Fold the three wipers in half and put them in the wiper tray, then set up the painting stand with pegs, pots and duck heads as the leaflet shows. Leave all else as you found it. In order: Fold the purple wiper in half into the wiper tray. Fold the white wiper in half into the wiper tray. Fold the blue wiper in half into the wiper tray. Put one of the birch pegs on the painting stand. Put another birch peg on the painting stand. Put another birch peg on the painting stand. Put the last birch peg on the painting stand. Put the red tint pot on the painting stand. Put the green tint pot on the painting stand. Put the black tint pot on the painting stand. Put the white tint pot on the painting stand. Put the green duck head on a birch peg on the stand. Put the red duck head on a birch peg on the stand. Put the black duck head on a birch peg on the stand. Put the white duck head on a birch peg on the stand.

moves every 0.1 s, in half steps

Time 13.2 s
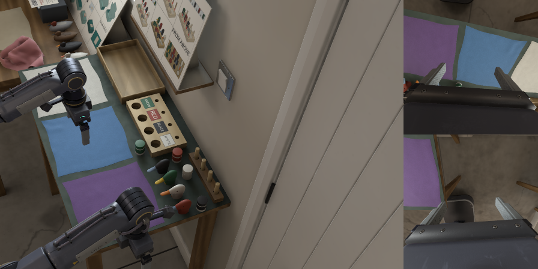C550 R489807394500600500551500414110e426764350 L439803493500600500449500586110e372770460

R498498500 L498498500
R498500502500498500500 L498500498500502500500
R496502504500496500495 L500504496500506500495
R495506508500490500500 L503506494500512500500
R493508513500484500495 L505510492500518500495
R492514521500478500500 L507516489500524500500
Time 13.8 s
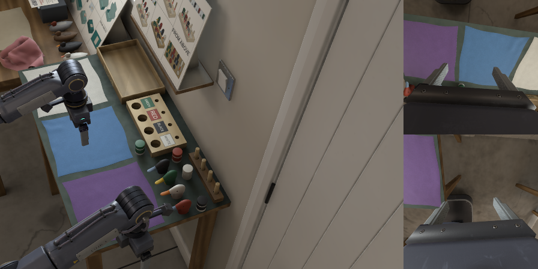C550 R489808396500600500557500418100e427764351 L440804492500600500456500590100e372770460

R491516525500474500495 L509520487500530500495
R489516525500470500500 L511520487500532500500
R489518525500470500495 L513520487500532498495
R489518527500472498500 L511520487500532498500
R491518527500472498495 L509520487500532500495
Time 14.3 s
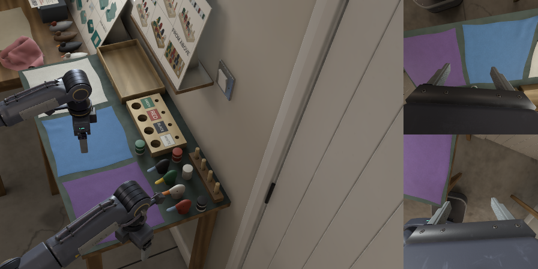C550 R486813403500600500575500434090e427765353 L443810489500600500483500598090e372770460

R489516527500470500500 L512520485500534500500
R491518525502470500495 L513520487500534500495
R489518527502472500500 L511520487500534500500
R489518525500472500495 L509520487500532500495
R489516527500470500500 L512520485500532500500
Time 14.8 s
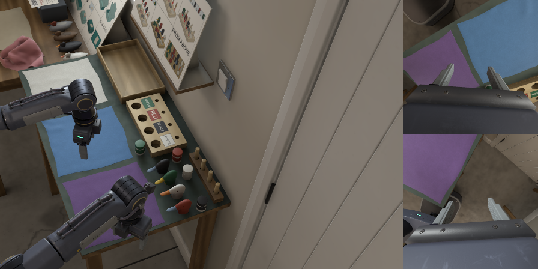C550 R484818410500600500590500456075e428767355 L446815485500600500513500599075e374771460

R491516527500470500495 L511522487500532500495
R491518527500472500500 L511520487500532500500
R489518527500472500495 L511520487500532498495
R489516525500472500500 L512520485500532498500
R489518525500470500495 L512520485500534500495
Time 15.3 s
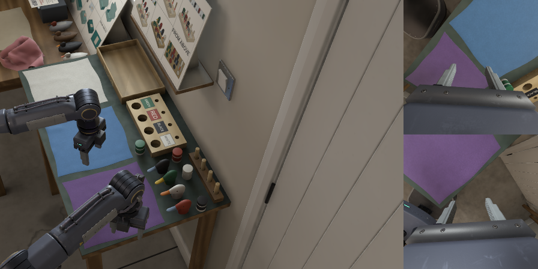C550 R482823417500600500598500481065e430769359 L450821482500600500541500591065e375772460

R491518527500470500500 L511520487500534500500
R489518527500472500495 L511520487500532500495
R489518527502472498500 L511520487500532500500
R489518525502472498495 L512520485500532500495
R491516525500472500500 L511520487500532500500
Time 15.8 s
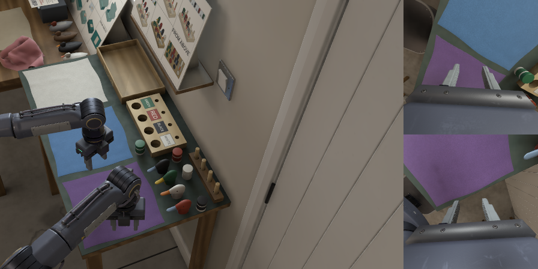C550 R480828424500600500600500508050e431771362 L453827479500600500567500575050e377774461

R491516525500470500495 L511520487500532498495
R491518527500470500500 L511520487500534498500
R489516525500472500500 L509520487500532500500
R489516525500474500500 L511520487500530500500
R492514521500478500495 L511516489500526500495
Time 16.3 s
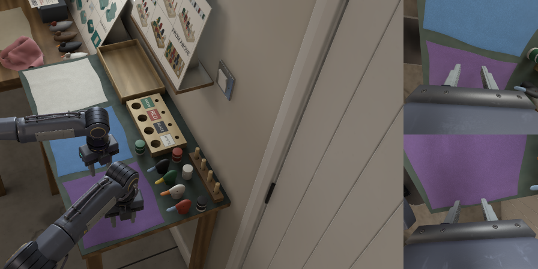C550 R478833431500600500594500533045e433774367 L457833476500600500585500552045e379777461

R492512517500482500500 L507510491500520500500
R495506510500488500500 L503506494500514500500
R498500504502494498500 L500504496
hold
R498500500500500500500
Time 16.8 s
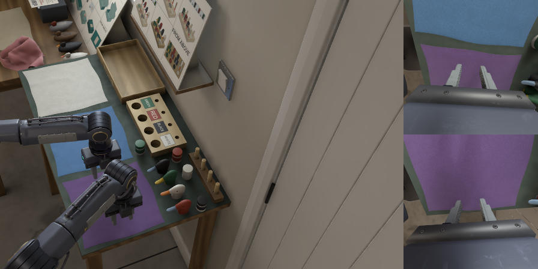C550 R477834434500600500591499542040e433775369 L458835474500600500591500542040e381778461

hold
R498498498
hold
hold
R498496496 L496496498
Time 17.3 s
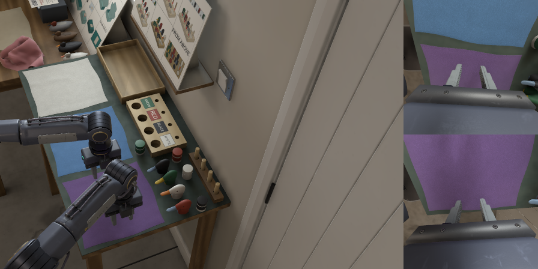C550 R477834434500600500591500542040e433775369 L458835475500600500590500543040e381778461

hold
hold
hold
R498502500 L498502500
R498508500 L500508500
R498518500 L500516500
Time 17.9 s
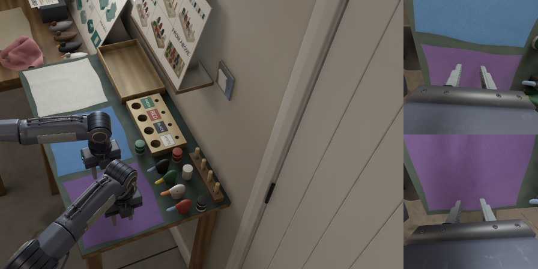C550 R477835434500600500591500542040e433775369 L458835474500600500590500543040e380777461

R498524500 L500524500
R496528500 L500528500
R498526500 L500526500
R498520500 L500518500502502498500
R498512498 L500512500
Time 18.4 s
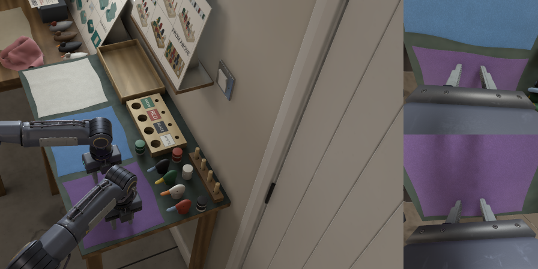C550 R477841434500600500591500542040e434776368 L458842475500600500591500542040e381778462

R498506498
hold
R498498500500498500500
hold
hold
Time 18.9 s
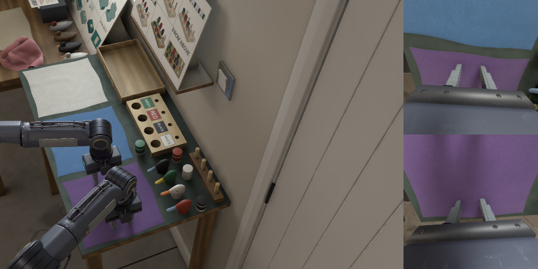C550 R476842434500600500590500543040e434776368 L458842475500600501591499542040e381778462

hold
hold
R500500500
hold
R498500500
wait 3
L498500498
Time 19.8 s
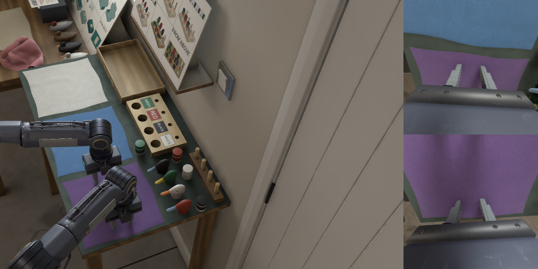C550 R476843434500600500590500543040e434776369 L458842475500600501591499542040e381778462

R498502498 L498502498
R498506498 L498504498
R500508500 L500506500
R500508500 L500506500
L500508500
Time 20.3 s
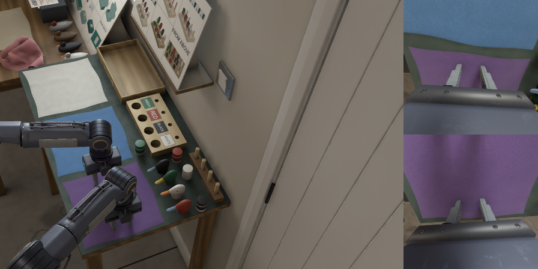C550 R476843434500600500590500543040e434776369 L458843475500600501591499542040e381778462

R500506500500500500494 L500508500500500500494
hold
L500506500
hold
R498506498
L498504500
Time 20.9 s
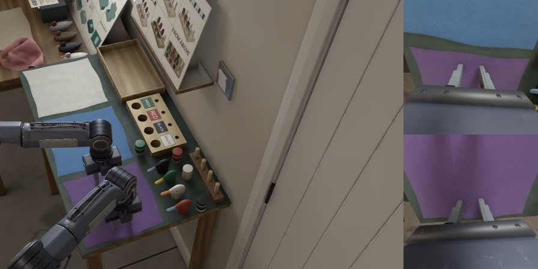C550 R476843434500600500590500543034e434777369 L458843475500600501591500542035e381779462

R498506498500500500495 L498504500500500500495
hold
R500504500 L500504500
hold
R500506498500500500494 L500506500500500500494
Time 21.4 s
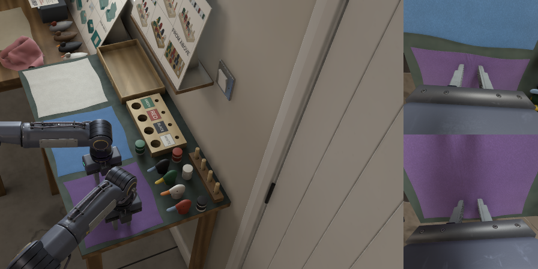C550 R476843434500600500590500543025e434777369 L458843475500600500591500542025e381779462

hold
L498504500
hold
R498506498500500500495 L498506500500500500495
hold
R500504498
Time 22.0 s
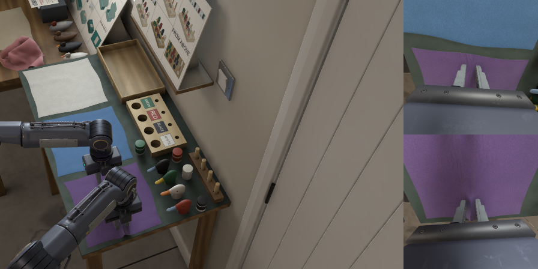C550 R476843434500600501590500543020e434776368 L458843475500600500591500542020e381779462

L498504500
R500506498498500500494 L498504500500500500494
hold
hold
L500506500
R498506498500500500493 L500506500500500500493
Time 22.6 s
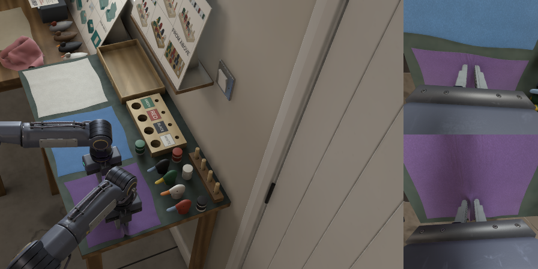C550 R476843434500600500590500543014e434777369 L458843475500600500591500542015e381779462

R498506498500500500493 L498506500500500500493
R500506498500500500495 L498506500500500500495
hold
hold
L498504500
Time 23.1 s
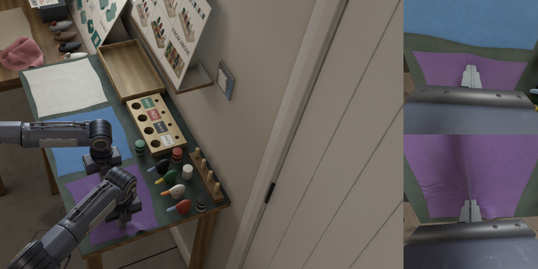C550 R476843435500600501590500543002e434777369 L458843475500600500591500542000e381779462

hold
hold
L498506500
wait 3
L500502500
L500498500
